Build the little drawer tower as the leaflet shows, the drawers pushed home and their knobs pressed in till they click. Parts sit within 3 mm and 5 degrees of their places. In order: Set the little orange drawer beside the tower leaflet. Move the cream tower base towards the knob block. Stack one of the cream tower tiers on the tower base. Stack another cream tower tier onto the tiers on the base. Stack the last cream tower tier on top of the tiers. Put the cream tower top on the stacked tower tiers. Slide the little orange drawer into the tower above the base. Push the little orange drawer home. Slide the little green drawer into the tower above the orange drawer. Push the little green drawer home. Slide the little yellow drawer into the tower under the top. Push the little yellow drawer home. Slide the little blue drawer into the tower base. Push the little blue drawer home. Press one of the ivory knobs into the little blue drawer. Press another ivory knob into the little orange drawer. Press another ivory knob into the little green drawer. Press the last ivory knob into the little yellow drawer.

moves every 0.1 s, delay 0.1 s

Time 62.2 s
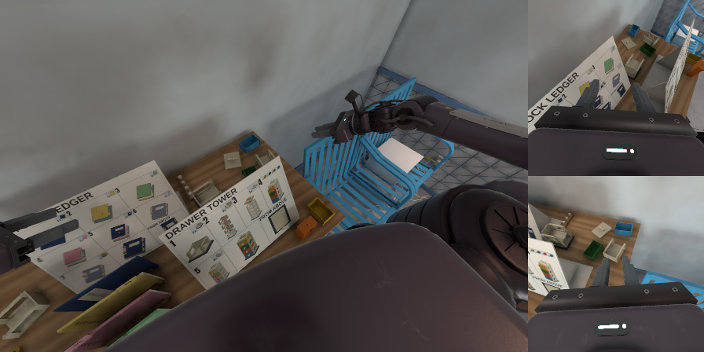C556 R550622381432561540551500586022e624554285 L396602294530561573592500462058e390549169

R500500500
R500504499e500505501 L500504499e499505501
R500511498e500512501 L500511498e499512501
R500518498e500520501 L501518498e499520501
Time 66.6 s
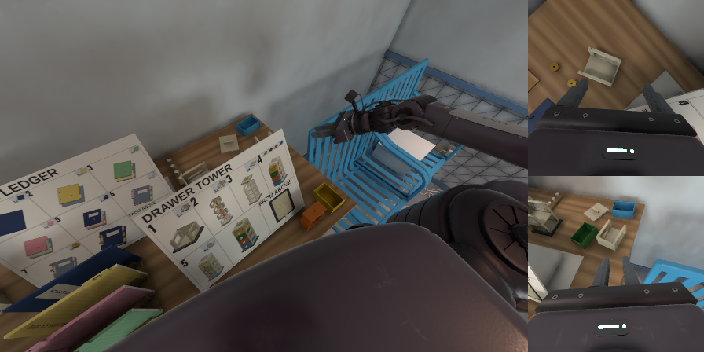C556 R550622381432562540551500586022e624553285 L330630258452587509514498599098e384550180

L487509492500460494500
L487510492501460494500e489504547
L488509493502460494500e493504544
L488508493503461494500e496504543
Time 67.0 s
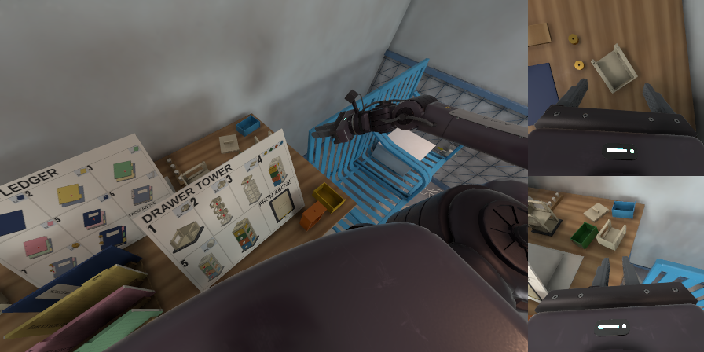C556 R550622380432562540551500586022e624553285 L323635254464592483455499589098e378552199

L491509494503465495500e498500542
L491506496503470496500e501497539
L493503497503478498500e501498530
L496502497502486499500e501502521
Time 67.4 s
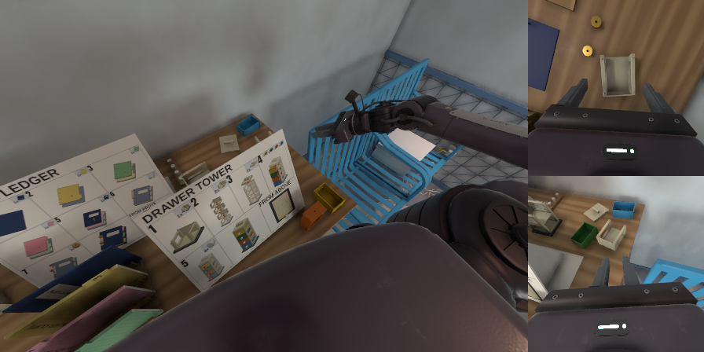C556 R550622380432562540551500586022e624554285 L319639252482595474417500556098e377553216

L499500498501493500500e501504511
Re499501501 L501500499500498500500
L501500498
hold
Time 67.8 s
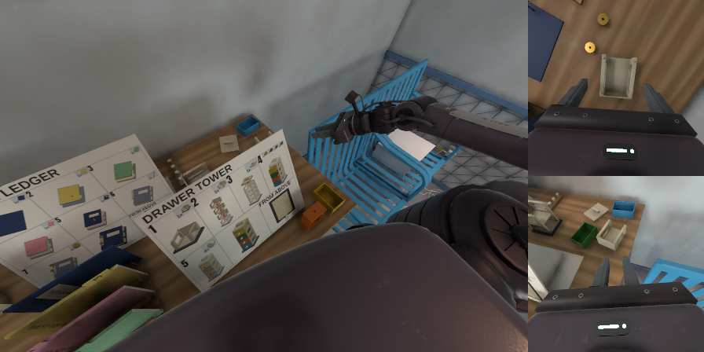C556 R550622380432562540551500586022e624553285 L318639252485595473412500548098e378553221

hold
hold
L497507497
L493516494
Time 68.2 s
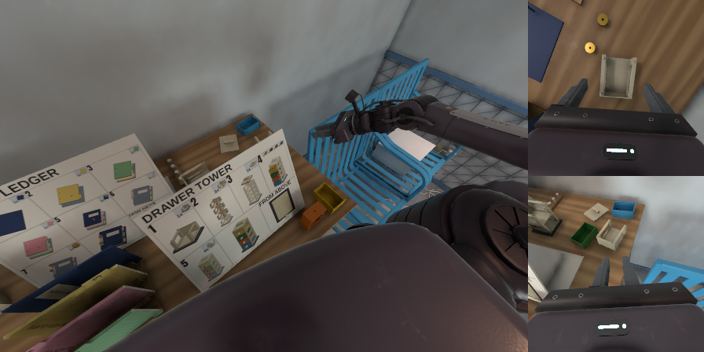C556 R550622380432562540551500586022e624554284 L318639252485595473413500548098e378553221

L494525494
L497529495
L499527495500501500500
L499521496
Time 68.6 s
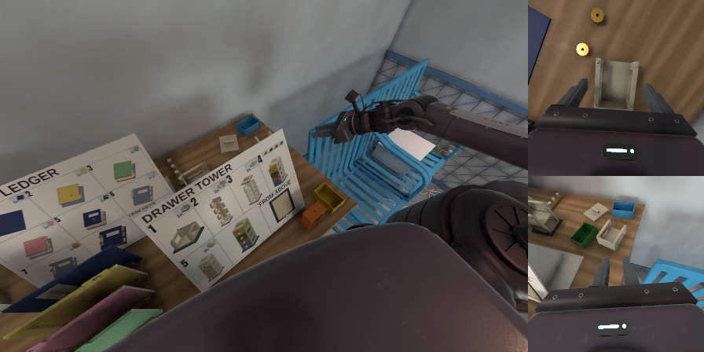C556 R550622380432562540551500586022e624554284 L316651250485595473413500549098e379558225

L499516496
L500512497
L501506498
L501501499
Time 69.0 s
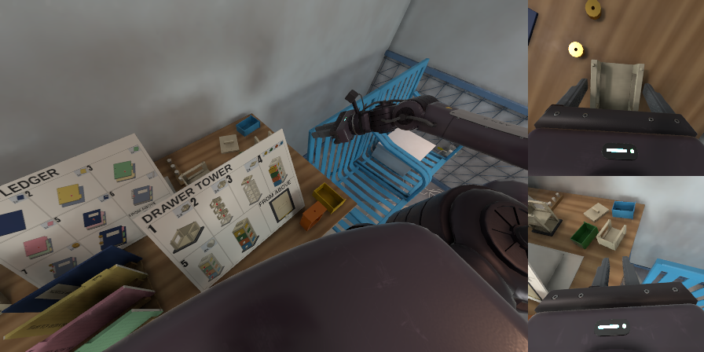C556 R550622380432562540551500586022e624554284 L315657249485595473413501549098e380563228

hold
L501499499500500500460
L501499499500500500460
L501500499500500500460
hold
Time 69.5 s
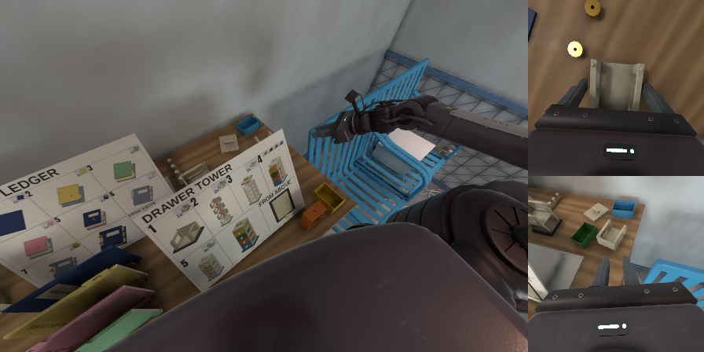C556 R550622380432562540551500586022e624554284 L315658249485595473413500549098e380563228

L501499499501500500460
L501499499501500500460
L501499499500500500490
L502499499500500500490
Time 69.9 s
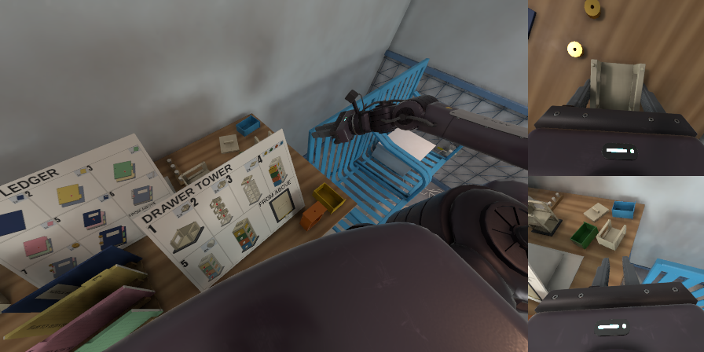C556 R550622380432562540551500586022e624554284 L315658249485595473413500549077e380563228

L502499499500500500490
hold
hold
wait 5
L502498499
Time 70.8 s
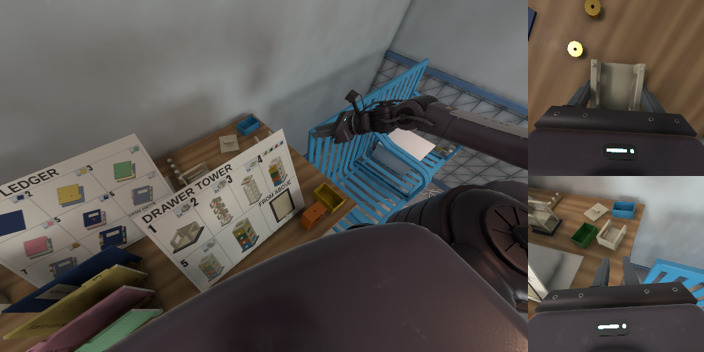C556 R550622380432562540551500586022e624554284 L315658249485595473413501549077e380563228

hold
hold
hold
L501488499
L501477499
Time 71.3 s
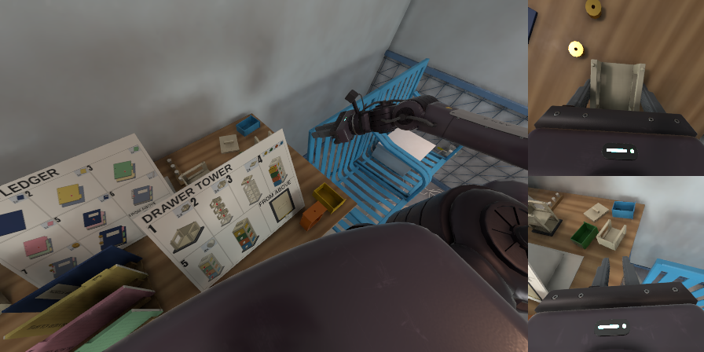C556 R550622380432562540551500586022e624554284 L315658249485595473413500549077e380563227

L502467499500504501500
L504463500500510501500
L506463501499520501500e495477471
L508465504498529502500
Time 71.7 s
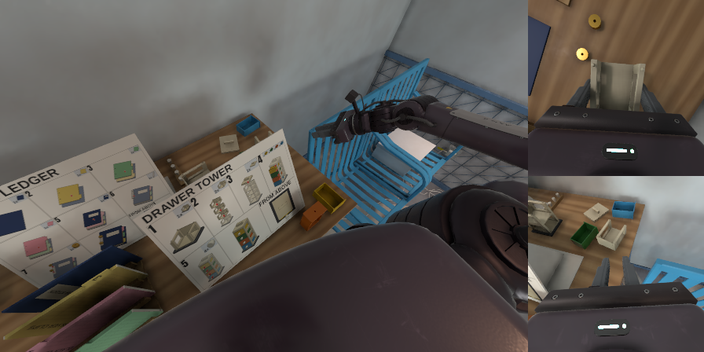C556 R550622380432562540551500586022e624554284 L316645249482595474417499555077e378556218

L510465506498536502500
L510463507498540502500
L511462507499541503500
L512462508499541503500
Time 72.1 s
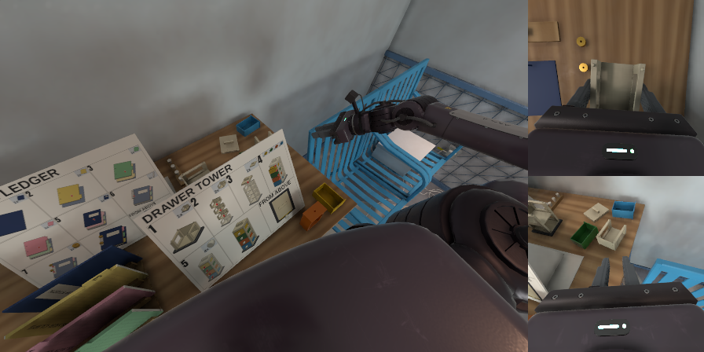C556 R550622380432562540551500586022e624554285 L319629252468594485456500590077e378549201

L512463508500540503500
L512465509500539503500
L513470509500535502500
L515475510500530502500
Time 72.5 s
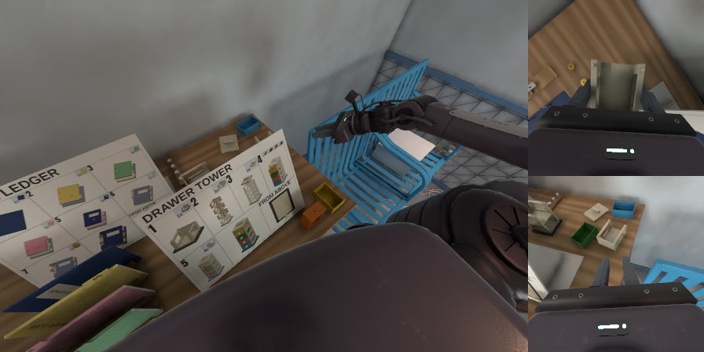C556 R550622381432562540551500586022e624554285 L324613256460592507515499599077e382548185

L518479512501528502500
L521482514501527501500
L526486516501526501500
L530488519501525501500
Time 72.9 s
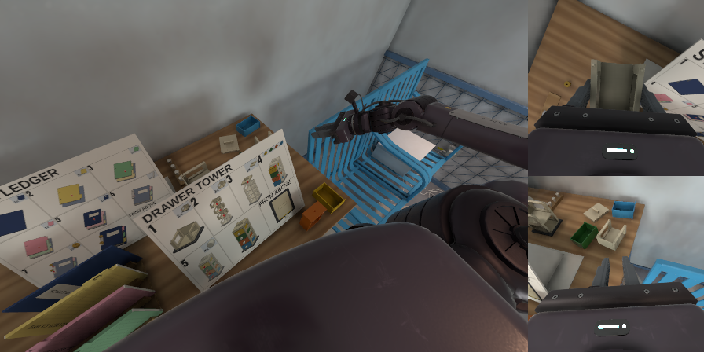C556 R550622381432562540551500586022e624554285 L332604261465590524556500583077e385549178

L534491522501524501500
L538493524501524500500
L542496526500524500500
L544496527501524500500
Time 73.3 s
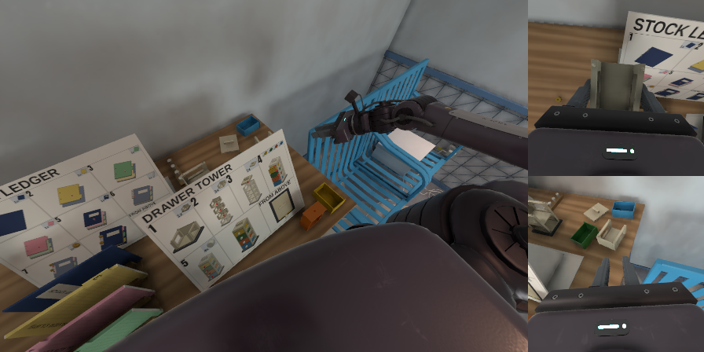C556 R550622381432562540551500586022e624554285 L347600271475590537583500556077e386549176

L544497527501525500500
L544497527501524500500
L545497527501524500500
L544496527501524500500
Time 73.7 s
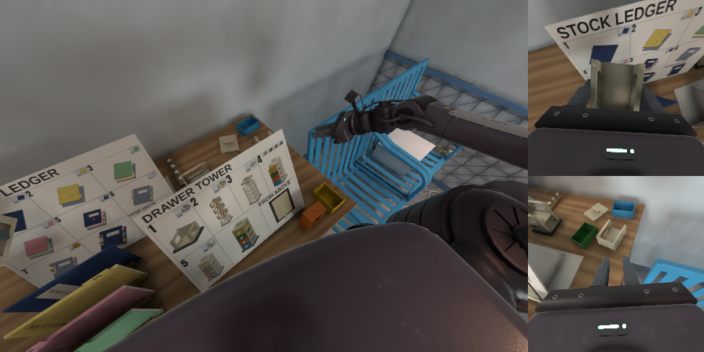C556 R550622381432562540551500586022e624554285 L366599283490589544598501522077e383548181

Re501500502 L544497526501524499500e492492523
L545497525501525499500e493490524
L544495526501525500500
L544496525501524500500
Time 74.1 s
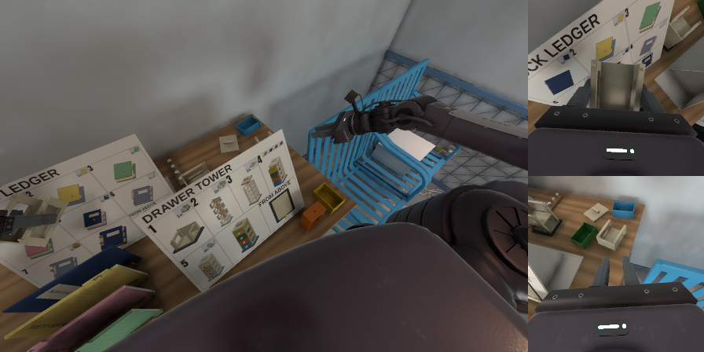C556 R550622381432562540551500586022e624554285 L386598295507589546599500484077e380545190

L544497525501524499500
L544497524501524499500
L544496525501524500500
L544497524501524500500
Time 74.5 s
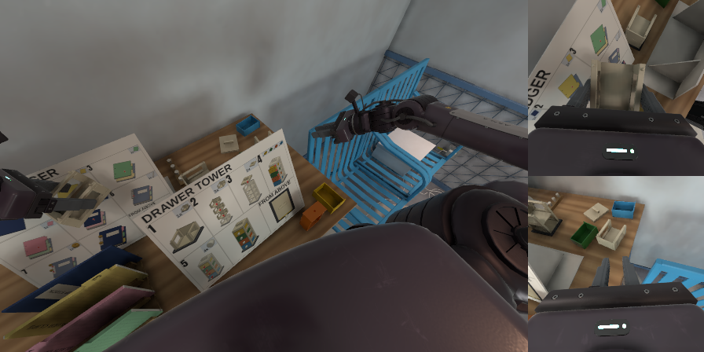C556 R550622380432562540551500586022e624554285 L405596306524588541586500450077e378541205

L543497523501524499500
L541497522501523499500e506489543
L537501520500519500500
L532504518500515500500
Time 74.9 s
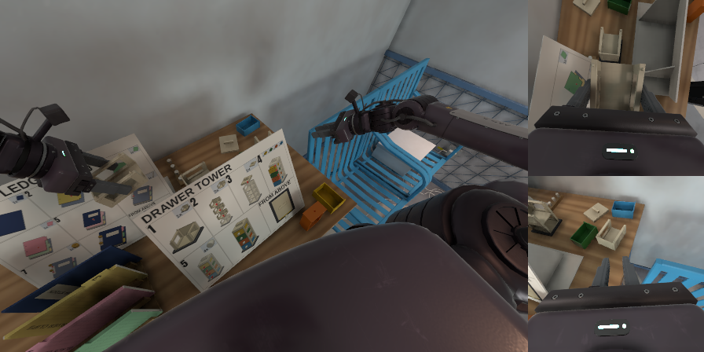C556 R550622380432562540551500586022e624554284 L424595317537588530563500422077e379537223

L528509516500511501500
L524513514499508502500
L520518513498504502500
L516522512498500503500
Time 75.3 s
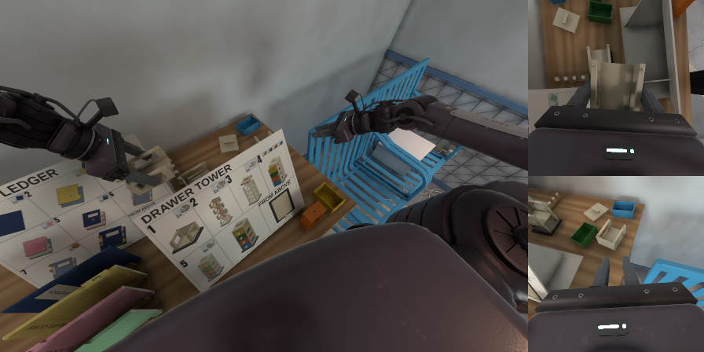C556 R550622380432562540551500586022e624554284 L437599325541589521547500412077e383536239

L512528510498496504500
L508534508498492505500
L507539508497489506500
L506540508497488507500
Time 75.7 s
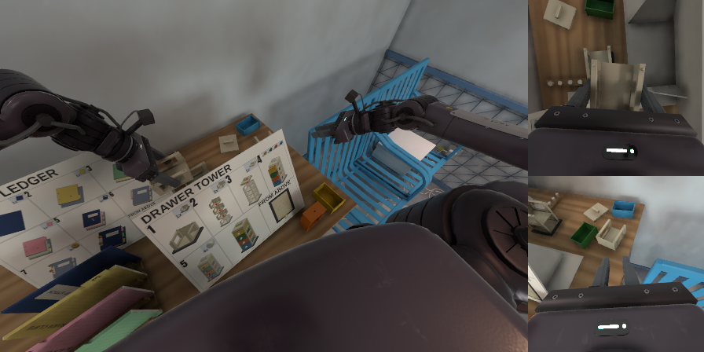C556 R550622380432562540551500586022e624554284 L443612330534592520551499414077e387539248

L505532506498490505500
L503521504499493503500
L501510501499496502500
hold
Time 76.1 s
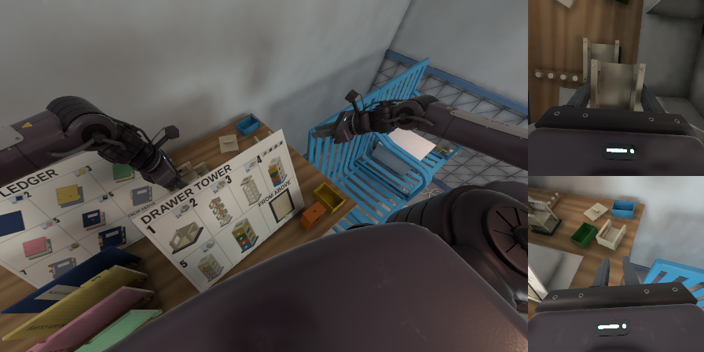C556 R550622380432562540551500586022e623554284 L445626333524595520564500423077e392544256

hold
L499499498
hold
hold
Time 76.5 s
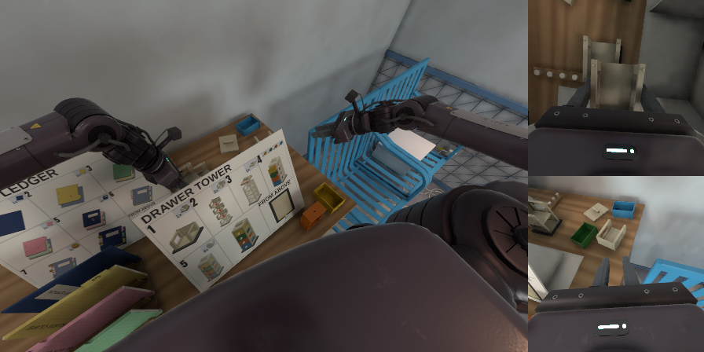C556 R550622380432562540551500586022e624554284 L445627333523595520564501424077e392545257

L499499498
L498499498
hold
hold
hold
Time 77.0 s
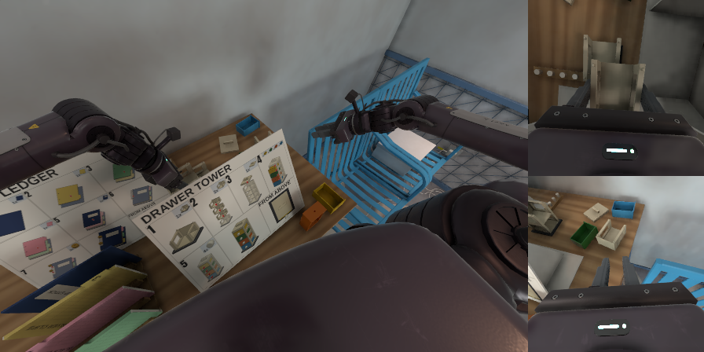C556 R550622380432562540551500586022e624554284 L445627333523595520564501423077e392545256

L503500508
L506501518
L508502526
L509502530
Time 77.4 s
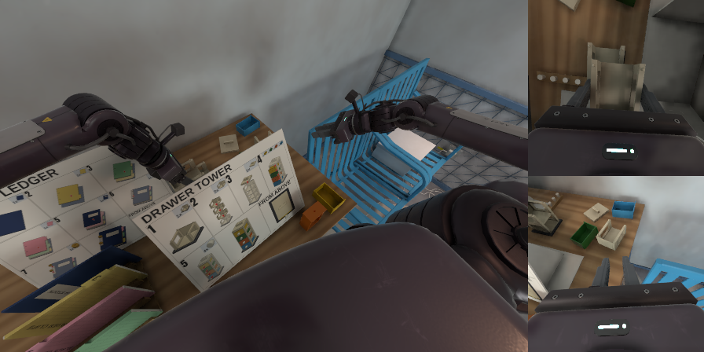C556 R550622380432562540551500586022e624554284 L447628339523595520564500423077e395545260

L507504524
L504506513
L501508504
L499508500
